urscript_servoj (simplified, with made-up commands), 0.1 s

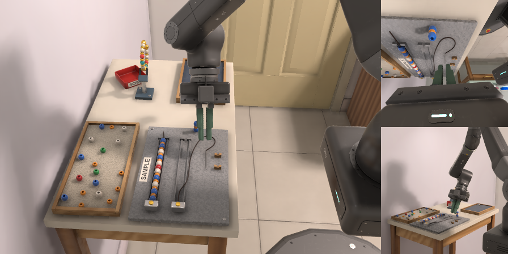R joints 19 47 92 36 62 40, 457 -68 53, -5 57 -82, -99 -13 -3, 7. Torso joints 484. Base. Camera 443 575 637, 6 -75 -66, -100 -7 0
servoj([0.3256, 0.8134, 1.6094, 0.6275, 1.0848, 0.7019])
rq_move(239)
set_torso([0.484])
set_base([0.000, 0.000, 0.0000])

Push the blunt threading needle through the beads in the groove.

servoj([0.3788, 0.8920, 1.5904, 0.7408, 1.1423, 0.6561])
rq_move(235)
